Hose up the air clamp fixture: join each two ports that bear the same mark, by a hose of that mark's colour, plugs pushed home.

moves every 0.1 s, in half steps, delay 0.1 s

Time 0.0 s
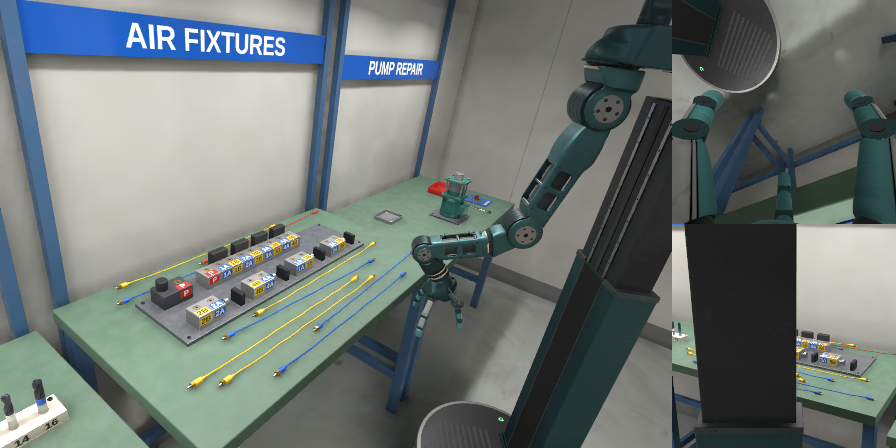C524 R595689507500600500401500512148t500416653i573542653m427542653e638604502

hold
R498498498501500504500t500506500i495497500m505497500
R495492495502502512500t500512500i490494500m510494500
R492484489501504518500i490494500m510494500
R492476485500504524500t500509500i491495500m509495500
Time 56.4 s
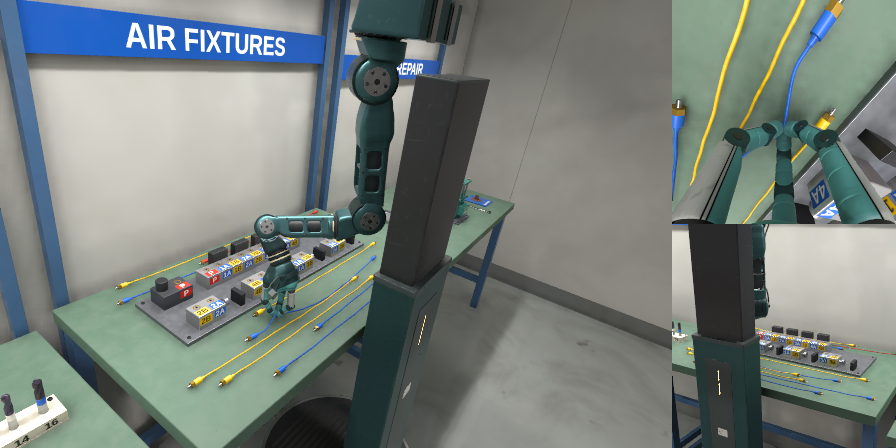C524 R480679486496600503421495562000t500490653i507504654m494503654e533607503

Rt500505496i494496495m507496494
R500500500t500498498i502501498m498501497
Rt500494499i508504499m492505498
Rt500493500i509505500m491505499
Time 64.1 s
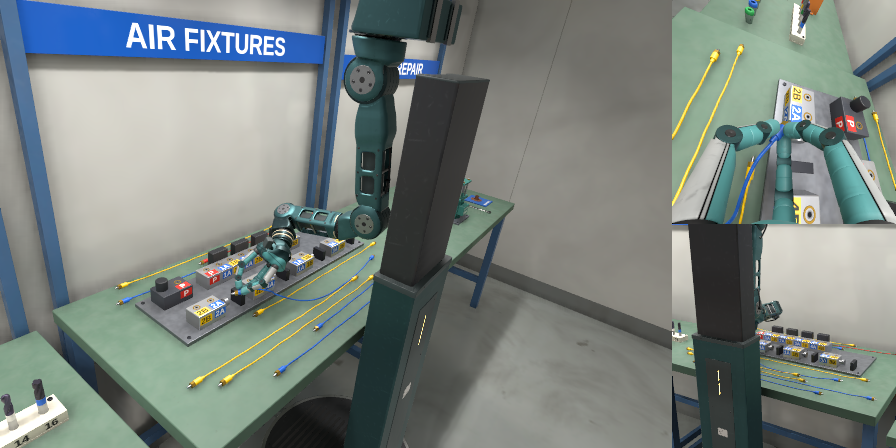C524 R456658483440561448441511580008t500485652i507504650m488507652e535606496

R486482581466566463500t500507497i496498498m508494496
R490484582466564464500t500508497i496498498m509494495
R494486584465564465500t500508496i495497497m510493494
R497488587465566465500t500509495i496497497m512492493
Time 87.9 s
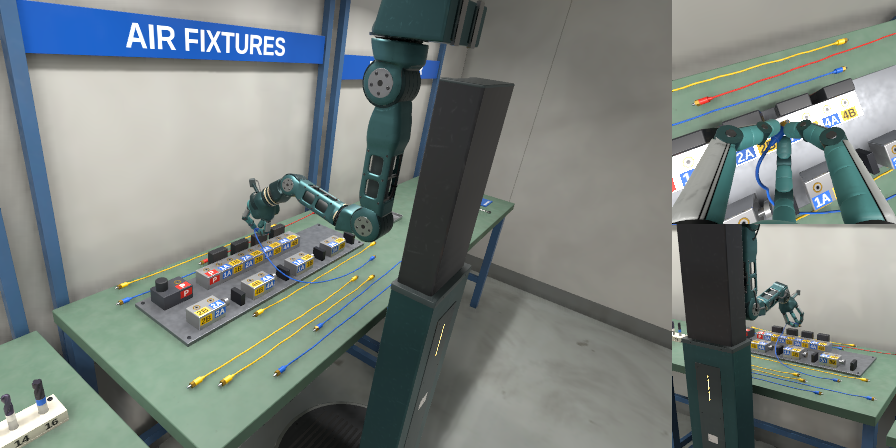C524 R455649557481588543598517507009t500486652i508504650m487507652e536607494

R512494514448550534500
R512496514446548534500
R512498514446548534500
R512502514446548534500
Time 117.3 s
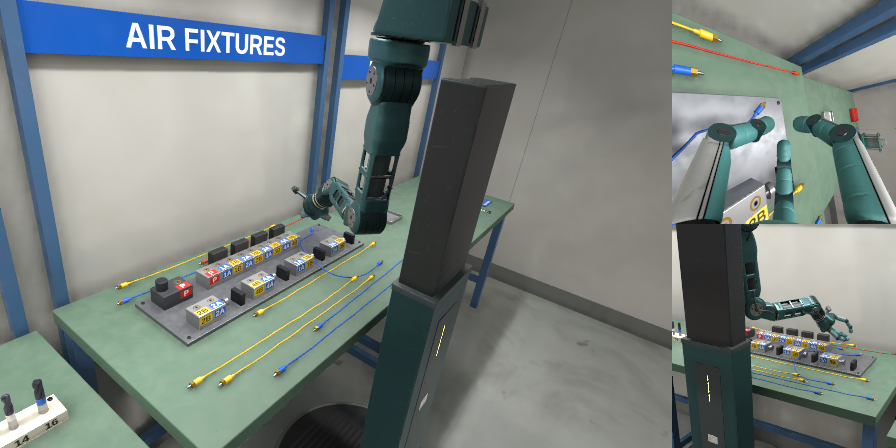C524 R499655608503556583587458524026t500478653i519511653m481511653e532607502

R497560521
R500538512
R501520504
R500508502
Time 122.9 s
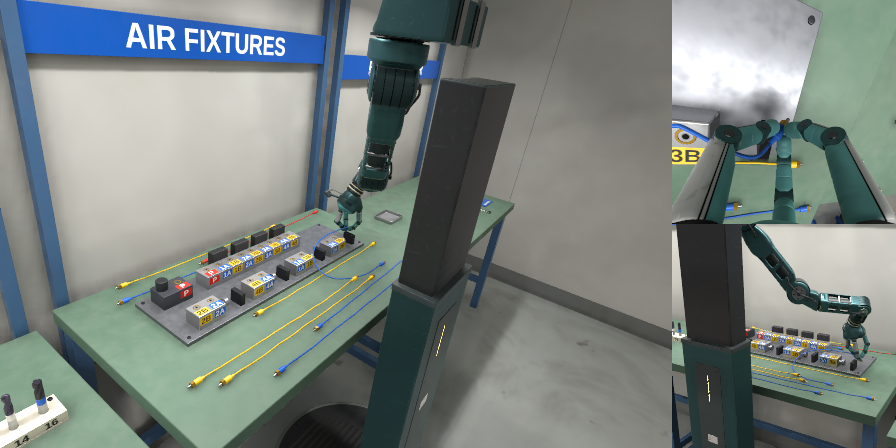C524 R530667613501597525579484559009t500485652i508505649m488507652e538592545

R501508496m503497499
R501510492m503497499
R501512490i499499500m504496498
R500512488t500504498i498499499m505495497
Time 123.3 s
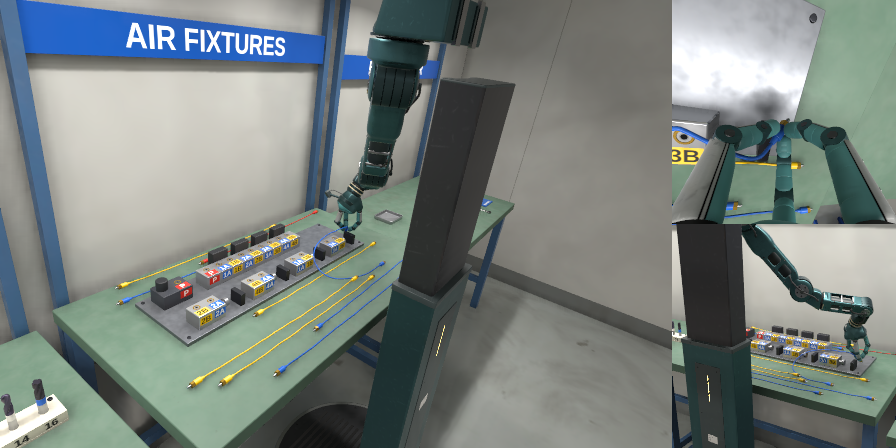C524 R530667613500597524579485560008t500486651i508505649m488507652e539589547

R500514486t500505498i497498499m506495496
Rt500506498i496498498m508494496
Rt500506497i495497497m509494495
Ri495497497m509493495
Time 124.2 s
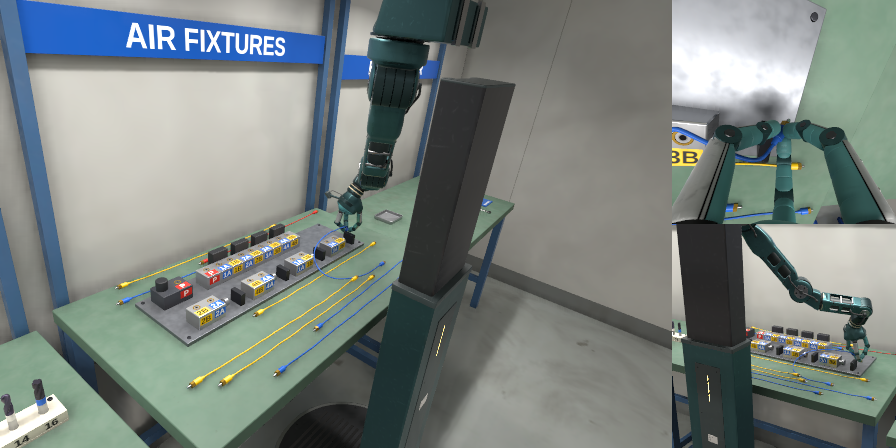C524 R530668613500597524579485560007t500486651i507504649m488507652e539590547

Rt500505498i496498498m508494496
Rt500503499i498499499m506495497
Rt500502499i499500500m504496498
Rt500501500i501501501m503497499
Ri501501501m503497499
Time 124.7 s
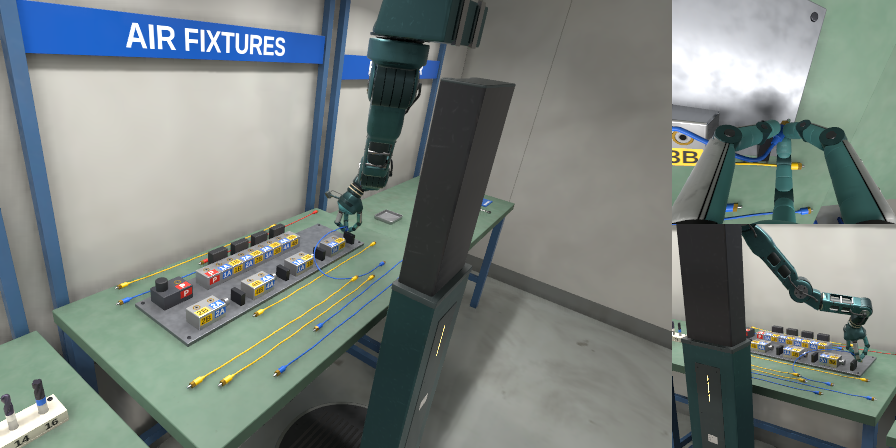C524 R530668613500597524579485560007t500486651i507504649m488507652e539590547

R499508490t500501500i501501501m502497499
Rm504498498
hold
R499502496i499499499
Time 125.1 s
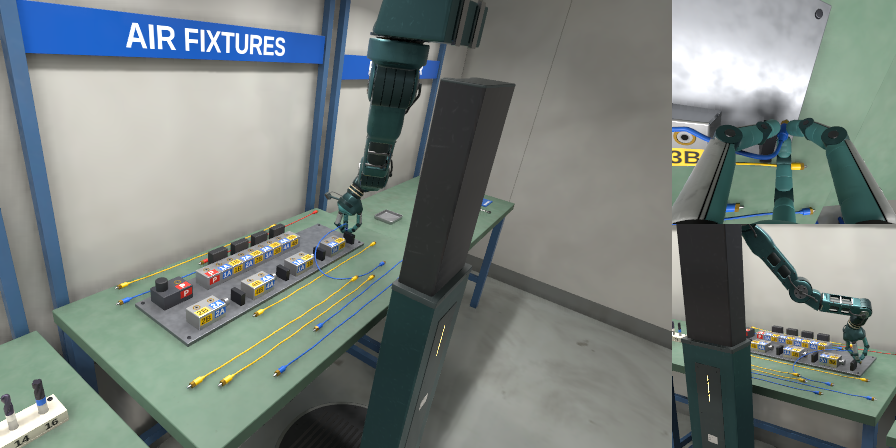C524 R530669612500597523579486560010t500486651i511506652m488507652e539590546

Rm503498499
hold
hold
Rt500504498i494496497m507496496
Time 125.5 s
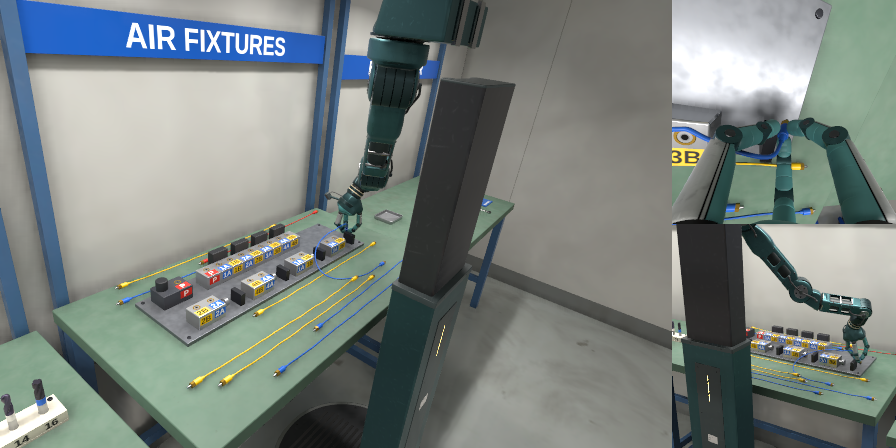C524 R530669612500597523579486560010t500486651i511507651m488507652e539590546

Rt500510496i487493493m514492492
Rt500514493i481489488m520489487
hold
R498492502t500513493
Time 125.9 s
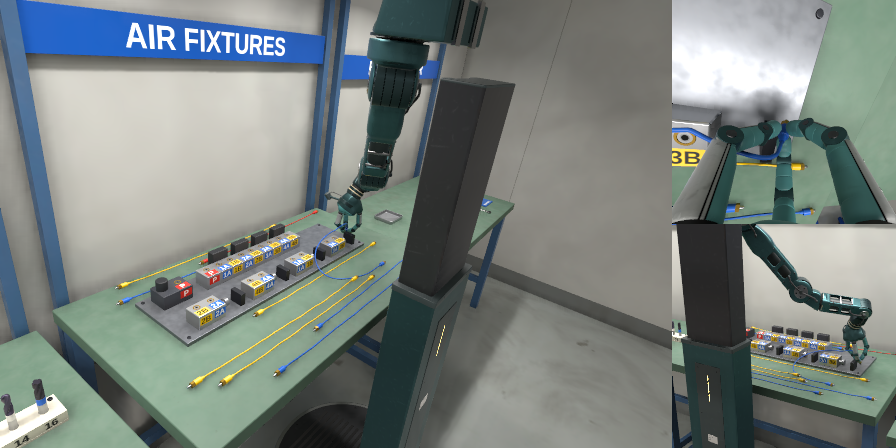C524 R530669612500597523579486560007t500488651i510506651m489506652e539590546

R497478510
R494452513500504500500t500511495i485491491m516491490
R491426505496512503500t500508496i488493493m513492492
R481420479487530506500
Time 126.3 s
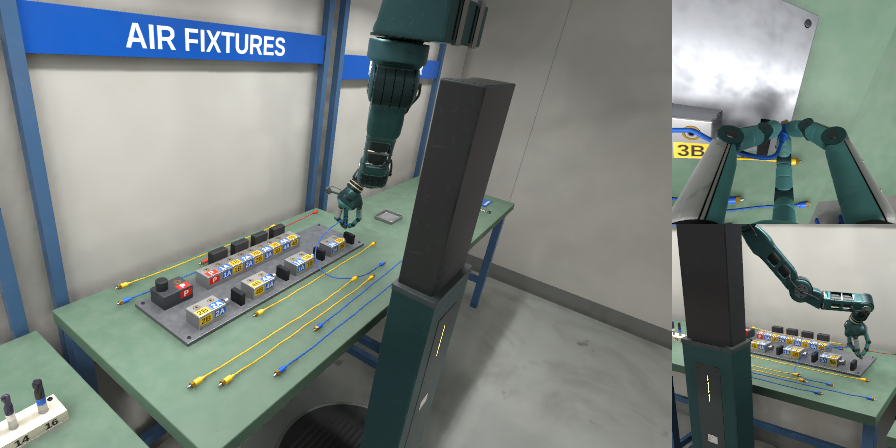C524 R529662614501597523580486558007t500488651i510506651m489506652e538590547

R466434448477552509500t500510495i486492492m515491491
R454460422470566513500t500512494i484491490m517490489
R452480408468572515500t500514492i482490488m519489487
R454494406468572515500t500514493
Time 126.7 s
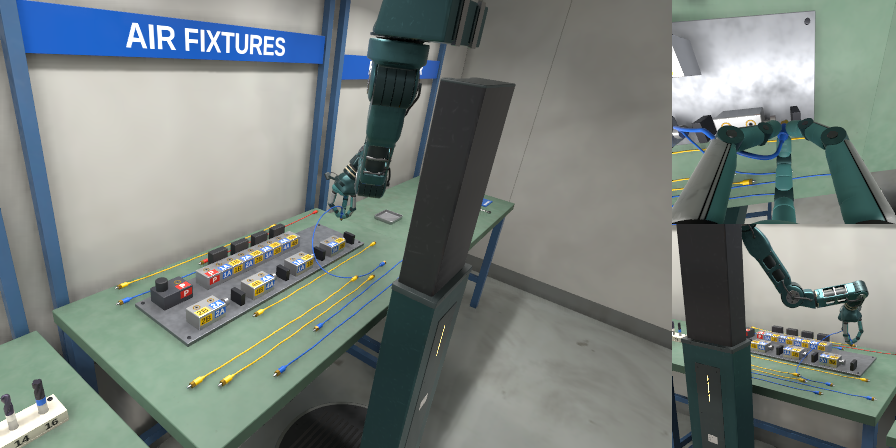C524 R522650602499600506597499526007t500487651i510506651m489506652e537595539

R457504411468568515500
R465516424472558514500t500513493
R473528441477546511500
R482534462485530506500t500511494i485491491m516491490
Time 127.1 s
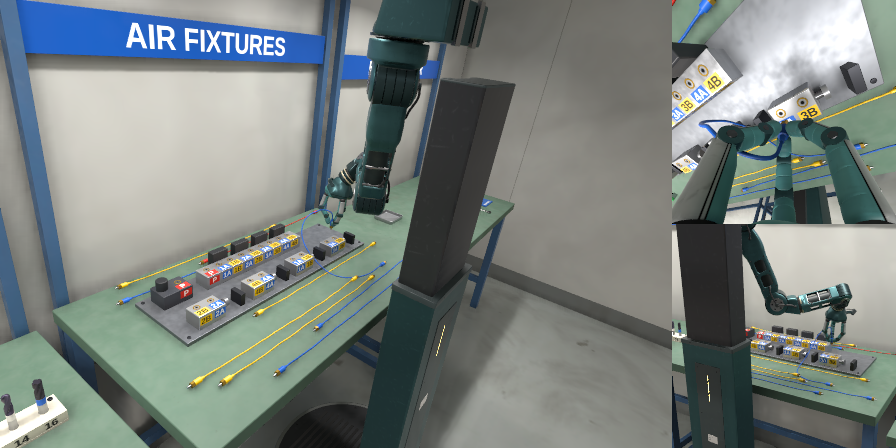C524 R514652584488599488598509480007t500488651i510506651m489506652e536603524

R491534483t500509496i488493493m514492492
R497526496
R500514500
R500506500
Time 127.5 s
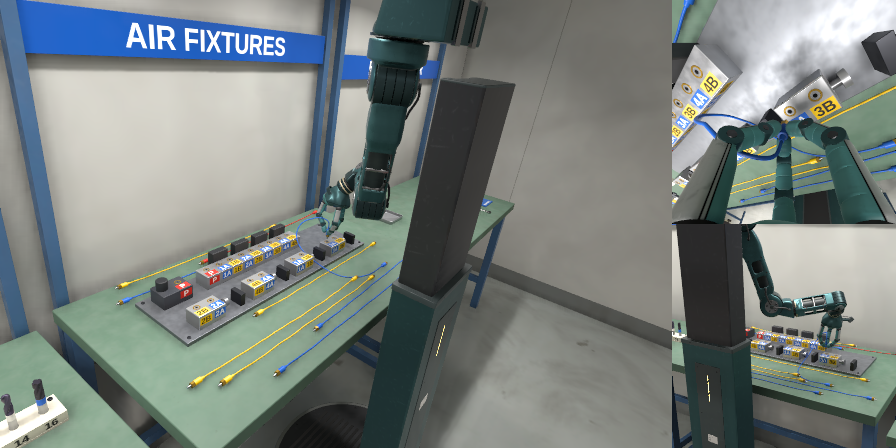C524 R512658580485598484595510470008t500487652i510506651m489506652e535604518

R502502500
hold
hold
hold
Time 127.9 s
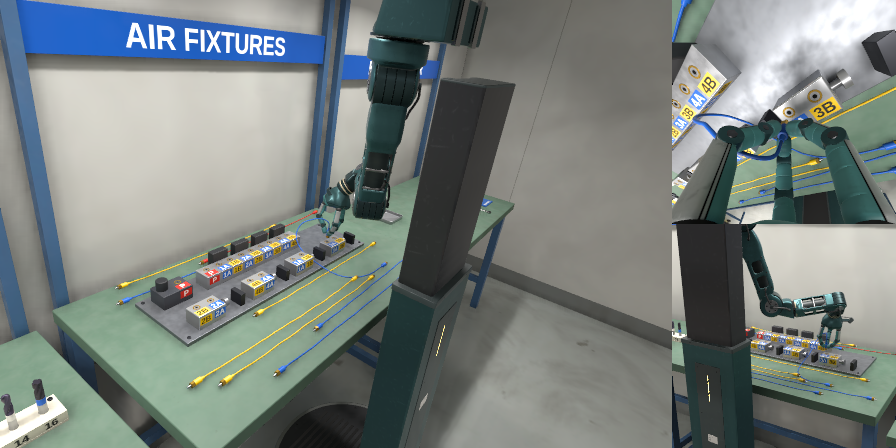C524 R512658580485598484595510471008t500487652i510506651m489506652e535604518

R498508502506500499500
R499514504512500496500t500515492i480489487m521488486
R500514502510500497500t500521487i474485480m527484479
R502508500m528484478
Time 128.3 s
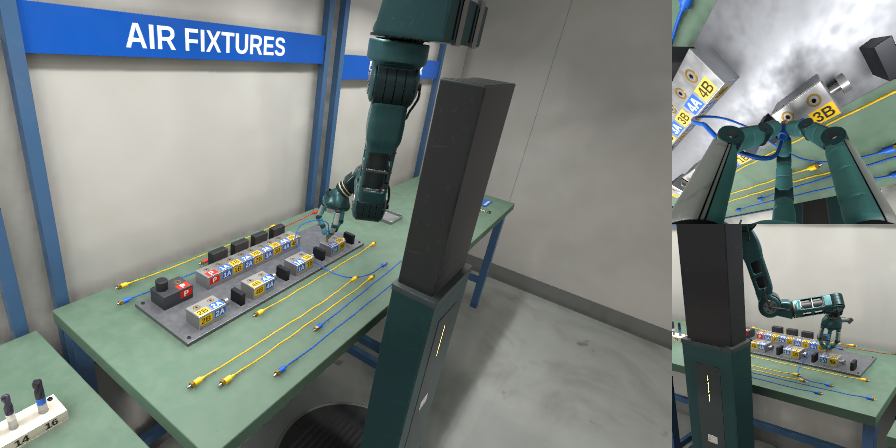C524 R512660581487598489595510471007t500488651i510506651m490506652e535605517

hold
R500502500i474485480
hold
hold
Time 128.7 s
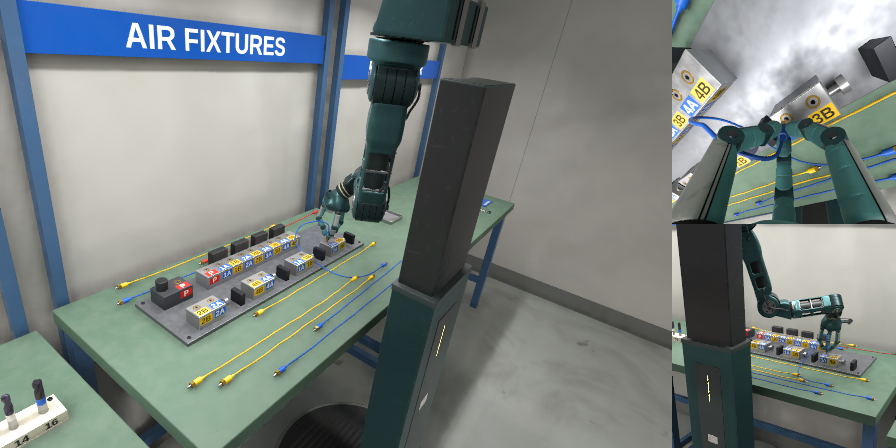C524 R512661581487599490595510471006t500488651i509505651m490506652e535605516

hold
R498500500
R498500502
R498502502
R498504502
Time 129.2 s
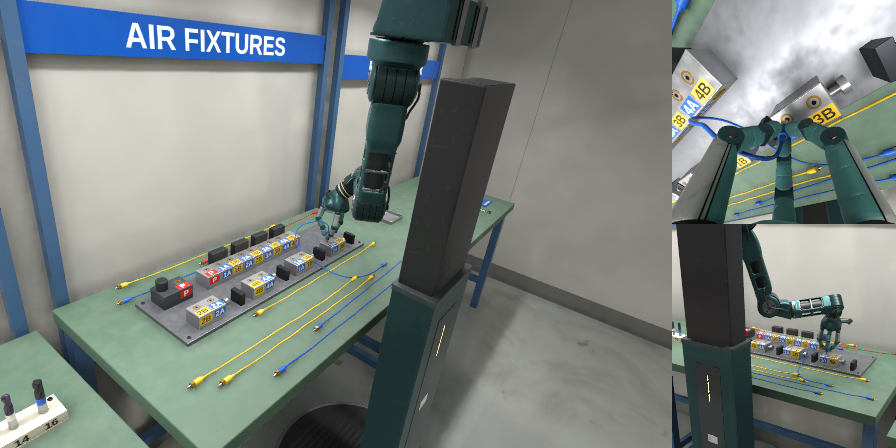C524 R512661581487599490595510471006t500488651i509505651m490506652e535605516

R500506500
R500508498t500523485i471483476m531482474
R498508498t500526482i468481471m534480470
Rt500529480i465480467m536479466
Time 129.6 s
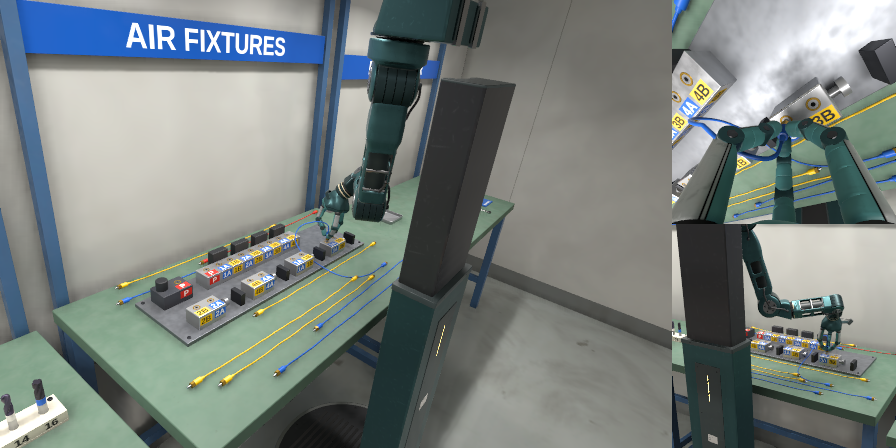C524 R512662582487599490595510471006t500488651i509505651m490506652e535605516

hold
Rt500528480
hold
hold
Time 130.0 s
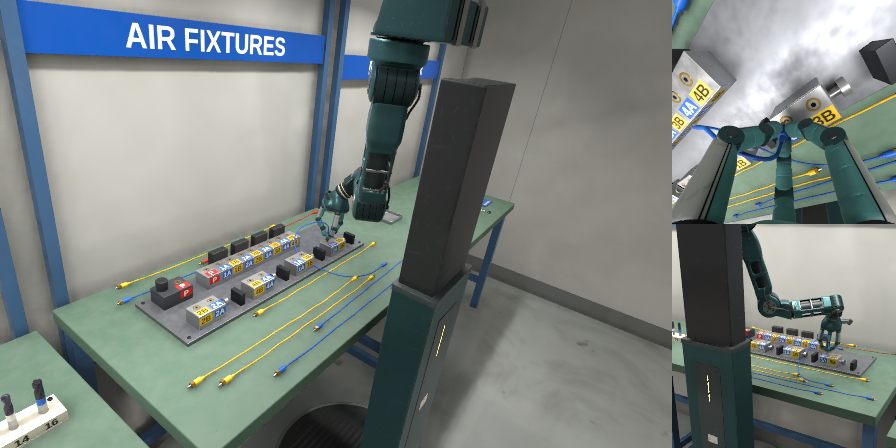C524 R512662582487599490595510471006t500489651i509505650m490506651e535605516

R500508498
R500510500
R498510500
R498512498
hold
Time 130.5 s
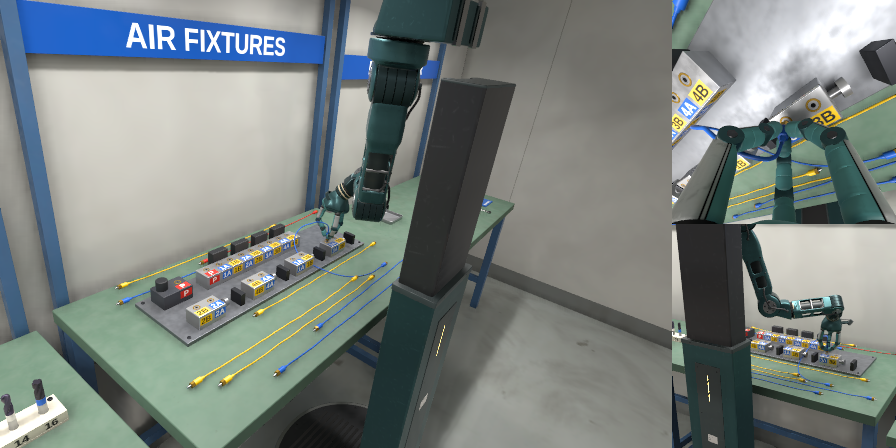C524 R512662582487599490595510471006t500489650i509505650m490506651e535605517

hold
hold
R498512498
R498514498
R500516498
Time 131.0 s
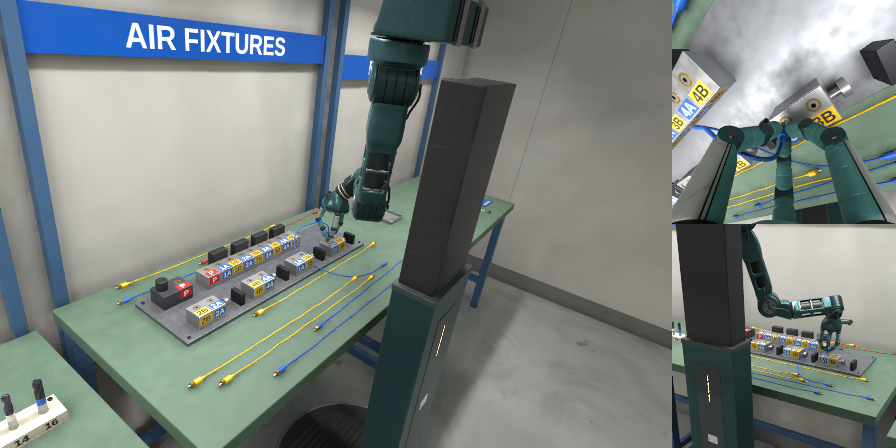C524 R512662582487599490595510471006t500489650i509505650m490506651e535605516

R500516498
R498516498
hold
hold
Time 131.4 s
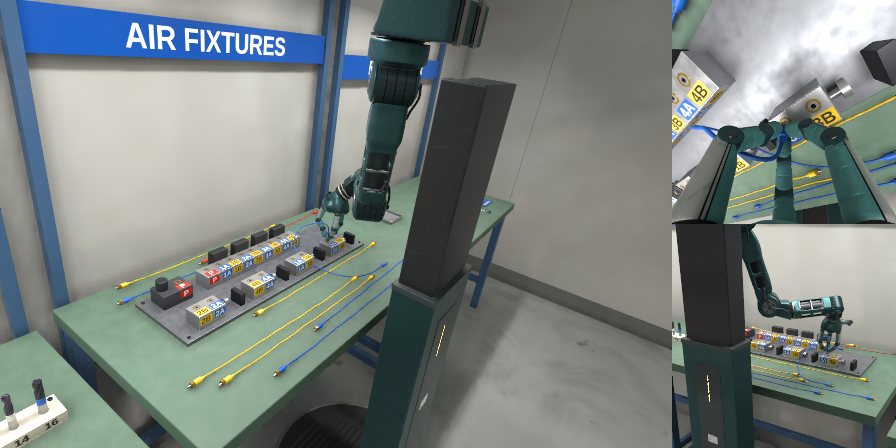C524 R512663582486599490595510471006t500489650i509505650m490506651e535605517

hold
R500516498
R500518498
R498520498
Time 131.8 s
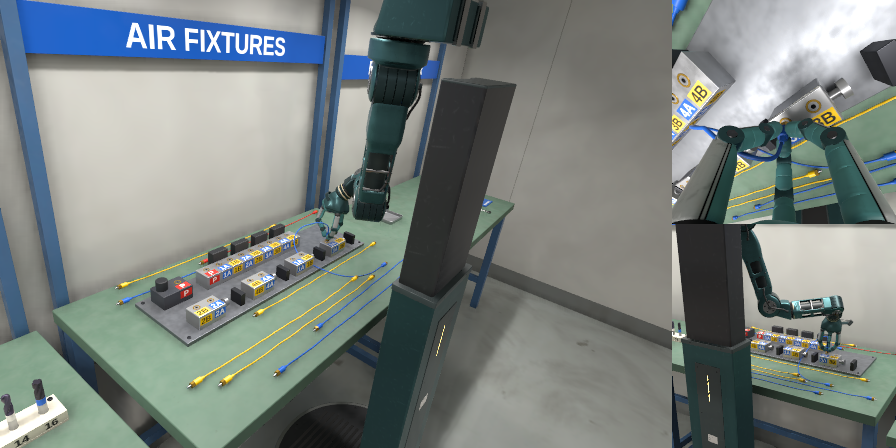C524 R512663582486599490595510471006t500489650i509505650m490506651e535605517

R498522498
hold
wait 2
R499522496
R499524496
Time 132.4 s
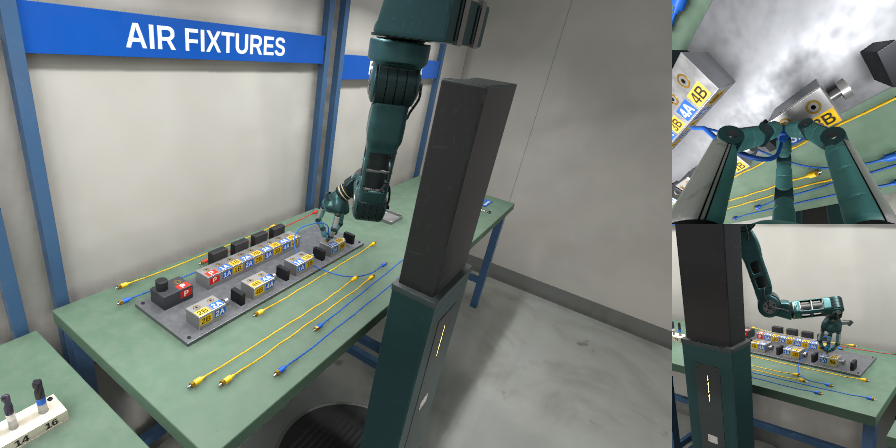C524 R512663582486599491595510471006t500489650i509505650m490506651e535605517

R499526496
R499528496
hold
hold
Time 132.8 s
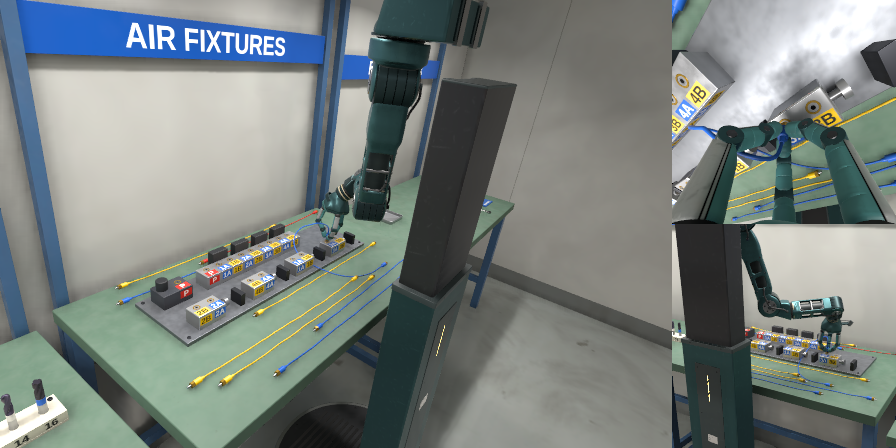C524 R512664582486599491595510471006t500489650i509505650m490506651e535605517

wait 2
R500518498
R500512498
R498506498
R498502498
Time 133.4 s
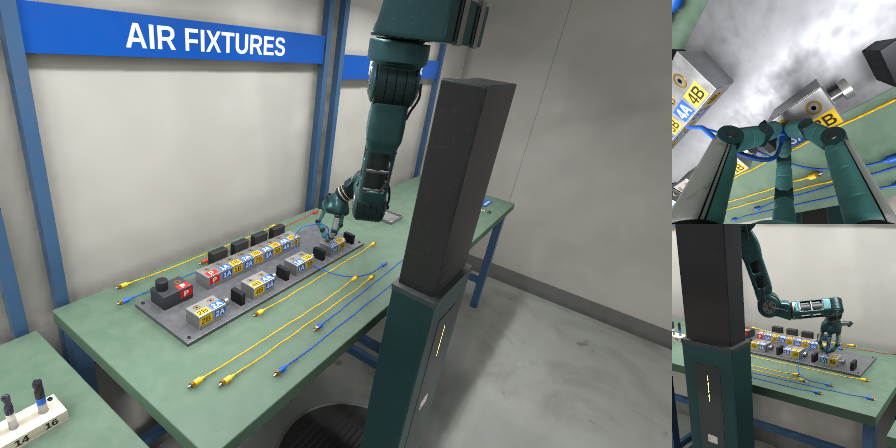C524 R512664582486599491595510471006t500489650i509505650m490506651e535605517

R498498498500500500500
hold
Rt500526483i468481472m534480470
Rt500527482i467481471m535480469
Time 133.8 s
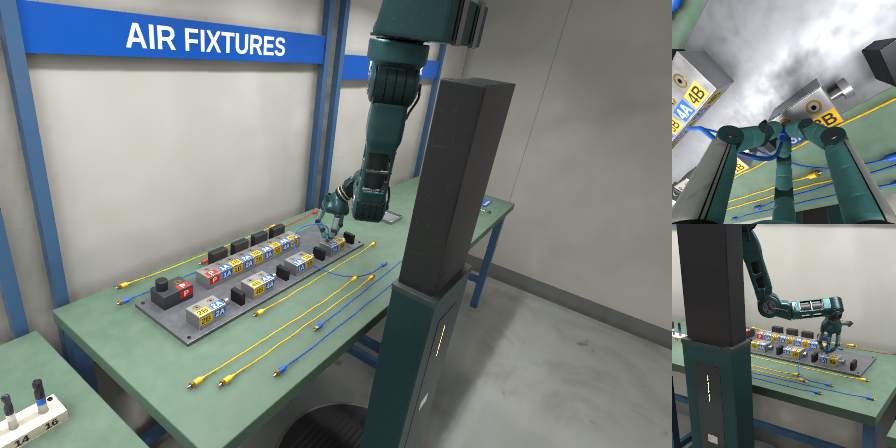C524 R512664582487599490595510471006t500489650i509505650m490506651e535605516

Rt500528480i465480468m536479466
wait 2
Rt500525483i468482472m533481470
R500500500t500513492i482489487m520489486
Rt500498500i500500499m501499498
Rt500493502i507504502m494503501
Rt500493502i508505502m494504501
Rt500493502i508504502m494504501
R500500502t500498501i503502501m497502501
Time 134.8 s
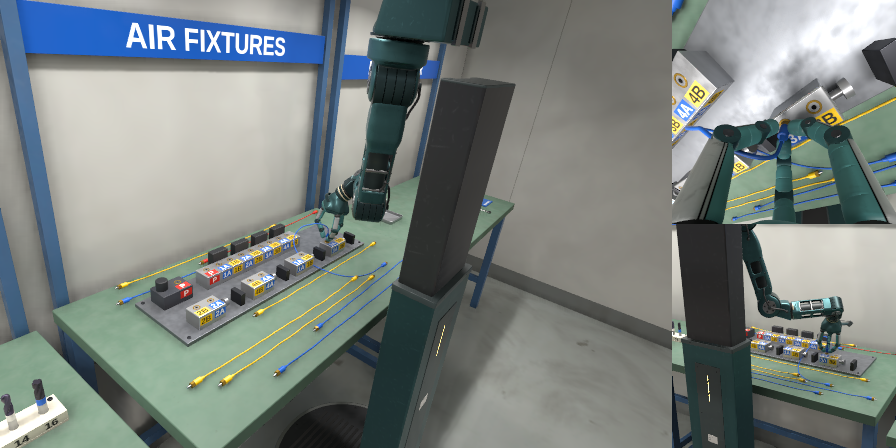C524 R512664581487599490595510471016t500483652i514508652m486508652e535605516

Rm499500500
R500486500t500499500i501501500m499501500
R500466498
R505438505
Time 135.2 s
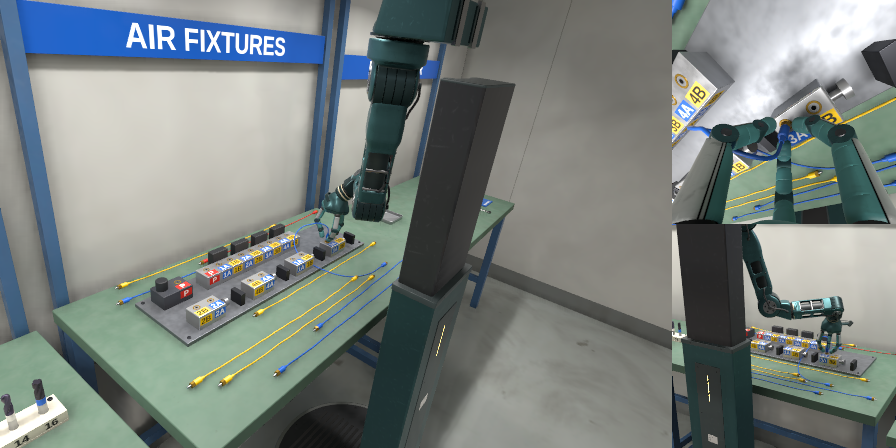C524 R512663582487599490595510471023t500480653i517510653m483510652e535605516

R516412514
R547404505511500494500
R587418473530496485500
R615442441547494477500
